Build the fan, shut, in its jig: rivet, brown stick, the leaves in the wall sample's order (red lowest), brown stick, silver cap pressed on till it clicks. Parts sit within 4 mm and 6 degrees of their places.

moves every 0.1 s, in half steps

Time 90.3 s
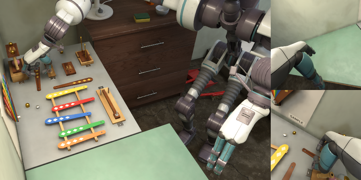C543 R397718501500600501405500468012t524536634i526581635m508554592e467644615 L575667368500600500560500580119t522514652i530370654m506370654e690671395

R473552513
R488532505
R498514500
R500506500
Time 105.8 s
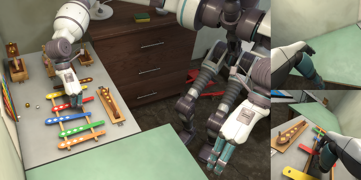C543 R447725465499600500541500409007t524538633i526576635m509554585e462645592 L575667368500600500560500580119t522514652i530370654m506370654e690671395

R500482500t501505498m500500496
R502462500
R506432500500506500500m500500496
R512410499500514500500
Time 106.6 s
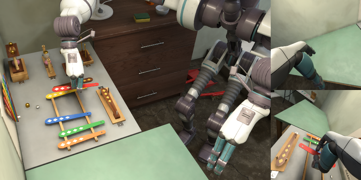C543 R453699464499600500514500401007t524538633i526576635m509555579e465635601 L575667368500600500560500580119t522514652i530370654m506370654e691671396

R544484498500554502500
R544494498500556502500
R546500496500558500500e504480498
R548500496500558500500e501480486
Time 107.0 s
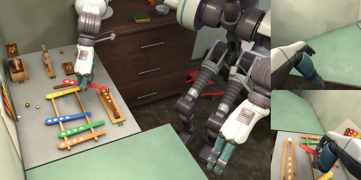C543 R463697464499600501473500404007t524538633i526576635m509555579e466629603 L575667368500600500560500580119t522514652i530370654m506370654e690671395

R548502496500558502500e499478472
R548504496500560502500
R548520496500562502500
R548542496502562502500
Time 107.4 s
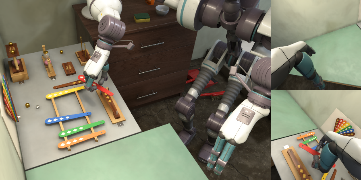C543 R473699463499600501434500425007t524538633i526576635m509555579e466624595 L575667368500600500560500580119t522514652i530370654m506370654e690671396

R546562496502556500500
R538574496502548500500
R528568499502536502500
R518546501502524502500
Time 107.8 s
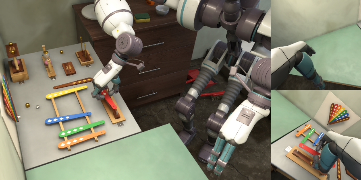C543 R481713463499600502412500452007t524538633i526576635m509555579e465622577 L575667368500600500560500580119t522514652i530370654m506370654e691671396

R510524502500512500500
R506510500500506500500
R502504500e498506496
hold
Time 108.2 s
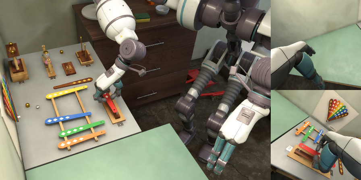C543 R483716463499600502409500458007t524538633i526576635m509555579e465622573 L575667368500600500560500580119t522514652i530370654m506370654e690671395

hold
hold
hold
hold
R502500500
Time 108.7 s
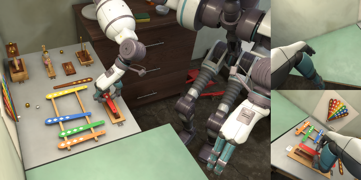C543 R483716463499600502409500458007t524538633i526576635m509555579e465623573 L575667368500600500560500580119t522514652i530370654m506370654e690671395

R504502502
R506502502500502498500
R508502504502502498500
R510502504
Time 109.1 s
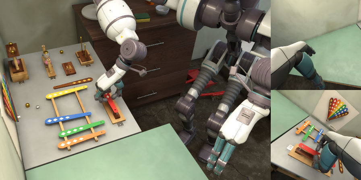C543 R484716463500600503409501459007t524538633i526576635m509555579e465623573 L575667368500600500560500580119t522514652i530370654m506370654e690671395

R512502503
R508502504500502500500
R504502502
R502502502
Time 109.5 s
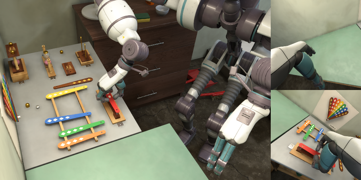C543 R486717464500600503408501460007t524538633i526576635m509555579e465623572 L575667368500600500560500580119t522514652i530370654m506370654e690671395

R502504500
R500506500
R500510500
R500510500
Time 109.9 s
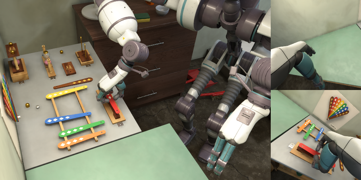C543 R486719464500600503408501460007t524538633i526576635m509555579e465623571 L575667368500600500560500580119t522514652i530370654m506370654e690671395

R500510500
R500510500
R500512500
R500512500
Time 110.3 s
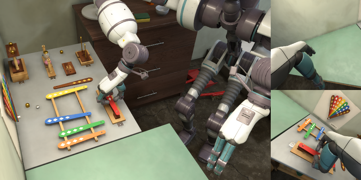C543 R486721464500600503408501460007t524538633i526576635m509555579e465624571 L575667368500600500560500580119t522514652i530370654m506370654e690671395

R500510500
R500508500
R500506500
R500504500
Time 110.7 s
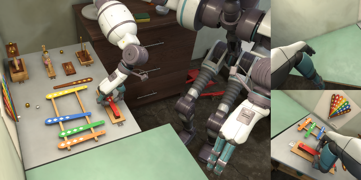C543 R486723464500600503408501460007t524538633i526576635m509555579e464625570 L575667368500600500560500580119t522514652i530370654m506370654e690671395

R500502500
hold
hold
Rt500503499i500498499
Rt501500500i500499500
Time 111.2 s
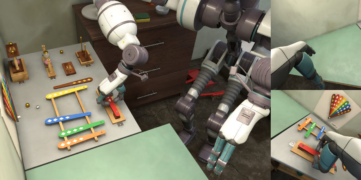C543 R486723464500600503408501460007t524538633i526576635m509555579e464625570 L575667368500600500560500580119t522514652i530370654m506370654e690671395

Rt500499500i500501500
hold
Rt500498500i500502500
Rt500496500i500505500m500499506
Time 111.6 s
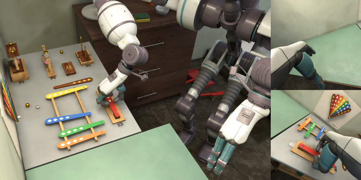C543 R486723464500600503408501460010t524537633i526578636m509555579e464625570 L575667368500600500560500580119t522514652i530370654m506370654e690671395

Rt500497500m500500507
Rm500500507
Rm500500507
Rm500500506
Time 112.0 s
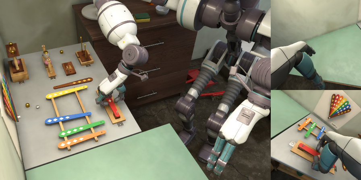C543 R486723464500600503408501460014t524534633i526582635m509555589e464625570 L575667368500600500560500580119t522514652i530370654m506370654e690671395

Rm500500505
hold
hold
R500492500
R500480500t500502500i500498500m500500501
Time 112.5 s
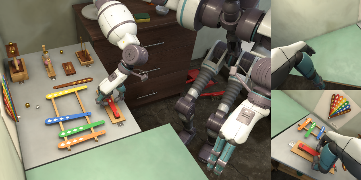C543 R486722464500600503408501460014t524534633i526582635m509555592e464624570 L575667368500600500560500580119t522514652i530370654m506370654e690671395

R498468496500496500500i500498499m500499500
R495462488500490500500t500504499i500496499m500500497
R489472478500478500500t500499500i499500500m499500500
R485488469500468498500t500500499i500499500m499500500e499506516
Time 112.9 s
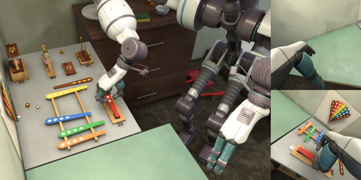C543 R485715462499600503412501452009t524537633i526579635m509554591e465622573 L575667368500600500560500580119t522514652i530370654m506370654e690671395

R478498455500456498500t500499500i500501500m500500502e495514518
R473500445498446500500i500499500
R471502443498440500500t500501501i500500501
R471502441498440498500
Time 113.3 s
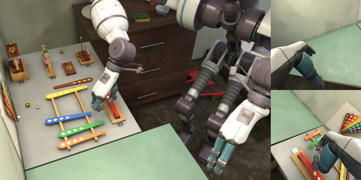C543 R480715451498600503436501423010t524536633i526579635m508554593e465623575 L575667368500600500560500580119t522514652i530370654m506370654e690671395

R471502441498440498500
R471502441498440498500e497510484
R473502445498444498500e499504478
R474502447496448496500e501502470
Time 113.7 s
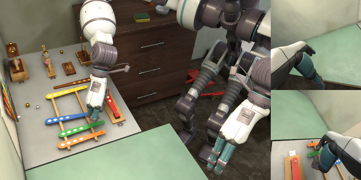C543 R474715438498600503474502403010t524537633i526579636m509554593e465624570 L575667368500600500560500580119t522514652i530370654m506370654e690671395

R476500449496450496500e497518470
R478500449496452498500e489554470
R476504451498452498500e486574465
R474510453500450498500e490572454 Le500500500
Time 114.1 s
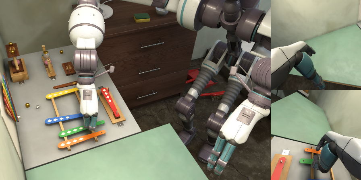C543 R469715428499600501510501401010t524537633i526579636m509554593e463633563 L575667368500600500560500580119t522514652i530370654m506370654e690671395

R478512451498450498500
R484520461498460498500
R489522472498472500500
R493518486498484500500
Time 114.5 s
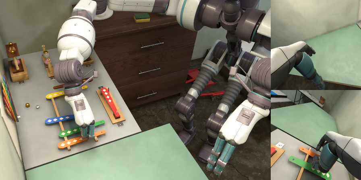C543 R465719419500600499539500408010t524537633i526579636m509554593e463644552 L575667368500600500560500580119t522514652i530370654m506370654e690671395

R498510494500494500500
R498504498
hold
hold
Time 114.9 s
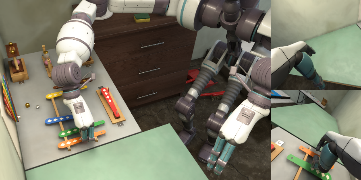C543 R465720418500600500541500409010t524537633i526579636m509554593e463646551 L575667368500600500560500580119t522514652i530370654m506370654e690671395

hold
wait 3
R500504500
R500510500500498500500
R500520500
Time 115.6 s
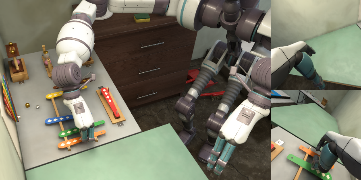C543 R465721418500600499542500409010t524537633i526579636m509554593e463646550 L575667368500600500560500580119t522514652i530370654m506370654e690671395

R498524500
R498522502
R500514500498500500500
R502506500
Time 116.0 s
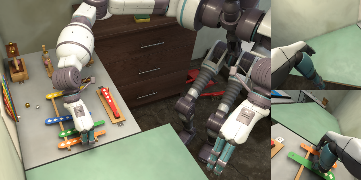C543 R465725418500600499542499409010t524537633i526579636m509554593e463648550 L575667368500600500560500580119t522514652i530370654m506370654e690671395

hold
hold
Rt500501500i500497500
Rt500504500i501494500
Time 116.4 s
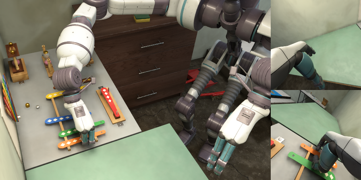C543 R465725418499600499542499409008t524538633i526578636m509554593e463648550 L575667368500600500560500580119t522514652i530370654m506370654e690671395

hold
Rt500504500i501494500
Rt500500499i500498499
Rt500502498i500497498m500500497
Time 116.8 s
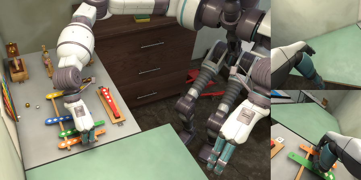C543 R465725418499600499542499409006t524539634i527574636m509554593e463648550 L575667368500600500560500580119t522514652i530370654m506370654e690671395

Ri500497497m500499496
Rt501505498i501496498m500500496
Rm500500496
hold
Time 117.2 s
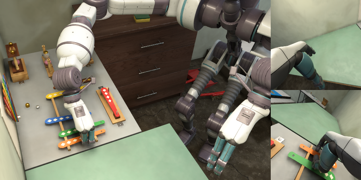C543 R465725418499600499542499409005t524539633i527574636m509554587e463648550 L575667368500600500560500580119t522514652i530370654m506370654e690671395

Rm500500496
R500498500
R500482500m500500497
R500462500500502500500
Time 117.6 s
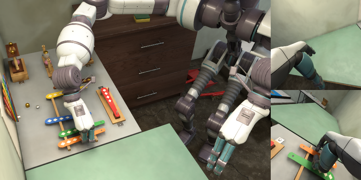C543 R465723418500600499542499409005t524539633i527574636m509554583e463648551 L575667368500600500560500580119t522514652i530370654m506370654e690671395

R502432506500506500500
R507410514500514500500
R511398526500526502500
R516408537502538502500
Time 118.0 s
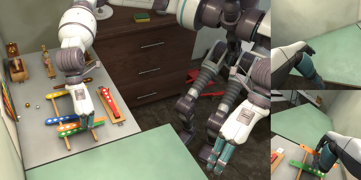C543 R466704422499600499528499404005t524539633i527574636m509554583e463637557 L575667368500600500560500580119t522514652i530370654m506370654e690671395

R520436545502548500500e507430564
R522464549500554500500e509438566
R522486553500556502500e511446558
R524494553500556502500
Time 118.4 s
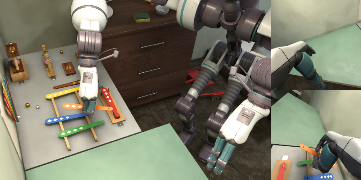C543 R470697432498600499494499400005t524539633i527574636m509554583e465623570 L575667368500600500560500580119t522514652i530370654m506370654e690671395

R526500553500558500500
R527498555502560500500
R525502557502562502500
R525506557502562502500e506482510
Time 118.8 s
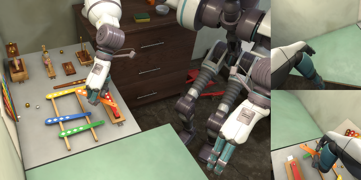C543 R477698446498600500447499415005t524539633i527574636m509554583e467615577 L575667368500600500560500580119t522514652i530370654m506370654e690671395

R527522557502562500500e502494498
R527546557504562500500e499498482
R524566553504556502500
R520576545504548502500
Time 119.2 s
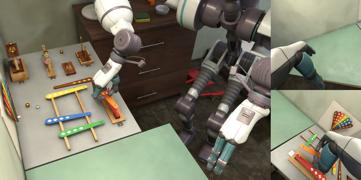C543 R482708458499600501417500444005t524539633i527574636m509554583e467615576 L575667368500600500560500580119t522514652i530370654m506370654e691671396

R515564531504536500500
R511544520502522500500
R505524512502512500500
R502512506
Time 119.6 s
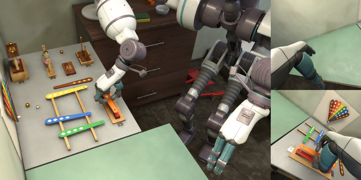C543 R484716462499600502409500458005t524539633i527574636m509554583e467617571 L575667368500600500560500580119t522514652i530370654m506370654e690671395

R500506502502502500500
hold
hold
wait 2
R502500500
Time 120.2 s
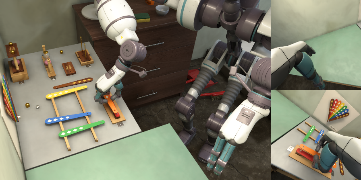C543 R484717462499600503409500458005t524539633i527574636m509554583e467617570 L575667368500600500560500580119t522514652i530370654m506370654e691671396

R504500500
R506502502500502498500
R508502504500504498500
R508502504500504498500
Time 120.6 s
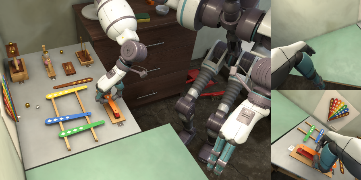C543 R485717462500600503409501459005t524539633i527574636m509554583e467617569 L575667368500600500560500580119t522514652i530370654m506370654e691671396

R508502504
R508502504500502498500
hold
R502502502
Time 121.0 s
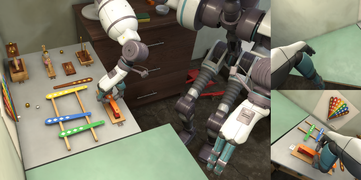C543 R486717463501600502408502461005t524539633i527574636m509554583e467617569 L575667368500600500560500580119t522514652i530370654m506370654e691671396

R500506500
R500510500
R500510500
R500510500
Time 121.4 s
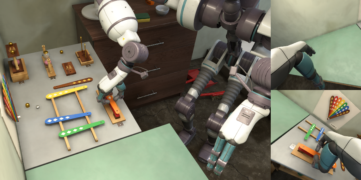C543 R486719463501600503408502461005t524539633i527574636m509554583e467618569 L575667368500600500560500580119t522514652i530370654m506370654e691671396

R500512500
R500512500
R500512500
R500510500
